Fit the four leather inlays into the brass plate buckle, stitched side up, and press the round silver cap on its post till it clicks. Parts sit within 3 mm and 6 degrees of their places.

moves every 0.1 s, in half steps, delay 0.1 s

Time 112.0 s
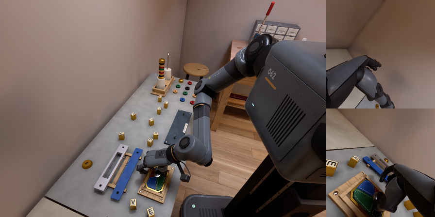C540 R493656332486599502402486516016t517524605i526570609m506544575r487540566e556609413 L471557255460516590589481543096t517513622i529394623m506393625r482393621e592580205

R497526503
R497528503t501497505
Rt502496505
Rt502495506
Rt502495506
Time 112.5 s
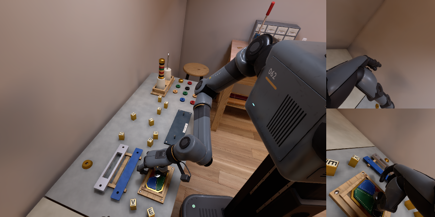C540 R494656332487599501402487516016t516525604i526570609m506544575r487540566e556609413 L471557255460516590589481543096t517513622i529394623m506393625r482393621e592580205

Rt502494507
Rt503494507
Rt503493507i500501500
R497524505
R497516503t503492507
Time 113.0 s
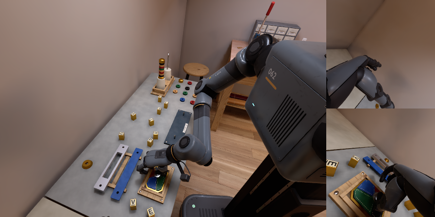C540 R493656332487599501402487516016t516524606i526570609m506544575r487540566e556609413 L471557255460516590589481543096t517513622i529394623m506393625r482393621e592580205

R498506502t503492506
R500498502
R508496500500500498500
R516494498498500492500
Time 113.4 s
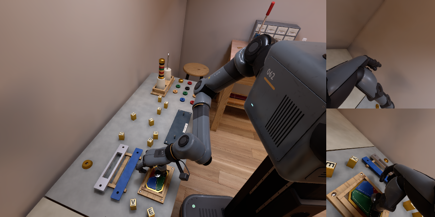C540 R493655333487599502402487516020t519521610i526571609m506544575r487540566e556609413 L470557255460516590588481543096t517513622i529394623m506393625r482393621e592580205

R522496499499500488500t500497500e500498502
R526502498498500484500t498502498e500500502
R520510500499500486500t498505496
R513514501498502492500t498505496
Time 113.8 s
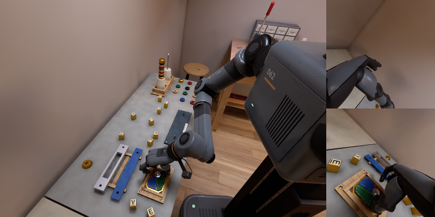C540 R498654332496600501401496516024t519517612i526571609m506544575r487540566e556609413 L471557255460516590588481543096t517513622i529394623m506393625r482393621e592580205

R506516501
R502516500
R500512500
R500508500
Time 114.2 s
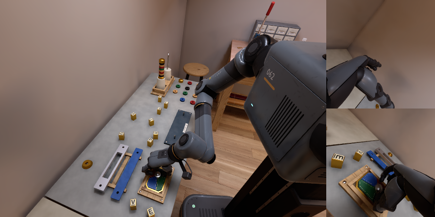C540 R500658332500600500401500517019t517522608i526571609m506544575r487540566e557610413 L470557255460516590588481543096t517513622i529394623m506393625r482393621e592580205

R500506500
hold
hold
hold
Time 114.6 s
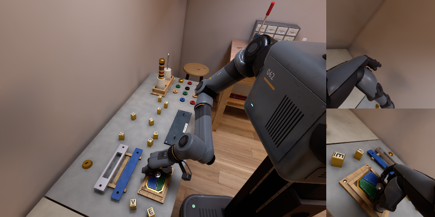C540 R500659332500600500401500517019t517522608i526571609m506544575r487540566e558610413 L470557255460516590588481543096t517513622i529394623m506393625r482393621e592580205

Rt500503500i500495500
hold
Ri500495500
Rt500503500i500495500
Ri500495500
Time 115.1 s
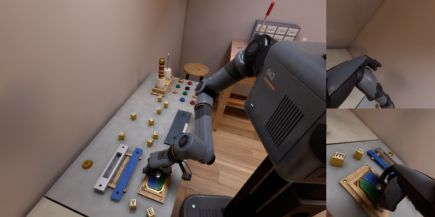C540 R500659332500600500401500517014t518525608i526566609m506544575r487540566e558610413 L470557255460516590588481543096t517513622i529394623m506393625r482393621e592580205

Rt500503500i500495500
Rt500499500i500499500
Rt500501499i500498498m500500499r500500499
Rm500500497r500500497
Rt500503499i500496498
Rm500500497r500500497
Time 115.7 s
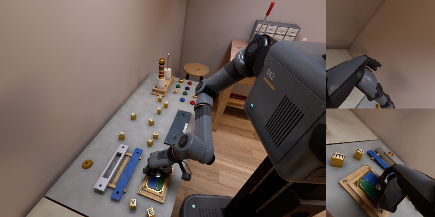C540 R499659332500600500401500517011t517526607i525563609m506544573r487540565e558610413 L470557255460516590588481543096t517513622i529394623m506393625r482393621e592580205

Rt500501500i500497500m500500497r500501498
Rr500501498
hold
hold
hold
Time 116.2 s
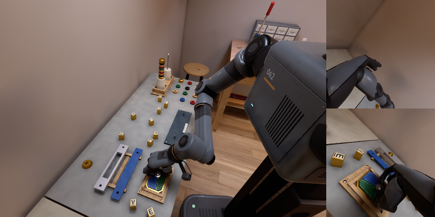C540 R499659332500600500401500517010t517527608i525563609m506544569r487541562e558610413 L470557255460516590588481543096t517513622i529394623m506393625r482393621e592580205

R500498500
hold
R500498500
R502496502
hold
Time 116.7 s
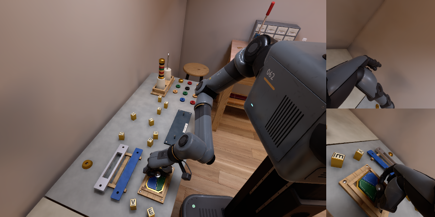C540 R499658332500600500401500517010t517527608i525563609m506544569r487541562e558610413 L470557255460516590588481543096t517513622i529394623m506393625r482393621e592580205

R500500500
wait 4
Ri500499500
Rt500499500i500501500
Rt500498500i500502500
Rt500497500i500502500
Rt500497500i500503500
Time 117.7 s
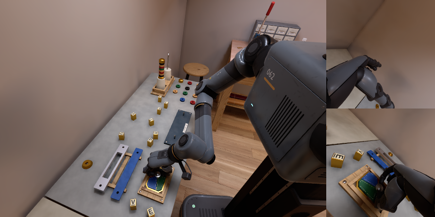C540 R499658332500600500401500517011t517526607i525564609m506544569r487541562e558610413 L470557255460516590588481543096t517513622i529394623m506393625r482393621e592580205

Rt500494500i501507500m500500501r500500501
Rt500490501i501512500m500500503r500499503
Rt500486508i501516505m500500504r500499504
Rt500488509i501512507m500500504
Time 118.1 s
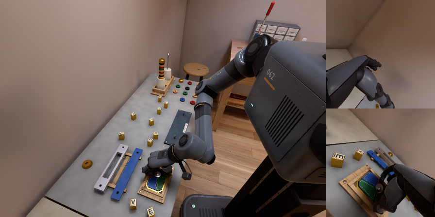C540 R499658332500600500401500517024t517518608i526573610m506544571r487541563e558610413 L470557255460516590588481543096t517513622i529394623m506393625r482393621e592580205

Rt500493505i500508506r500500502
Rt500495503
Rt500495502m500500501r500500501
R502504502t500495502
